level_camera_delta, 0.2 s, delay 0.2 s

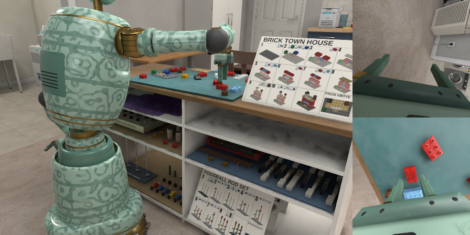R 222 302 1314, 0 100 -1, 56 1 83, 43. L -731 786 1410, -77 64 4, -58 -72 39, 110. Base. Camera 1148, 0 36 93, 100 1 0

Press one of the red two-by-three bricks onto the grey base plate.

R500518500500500500500 L500500500 B500500500
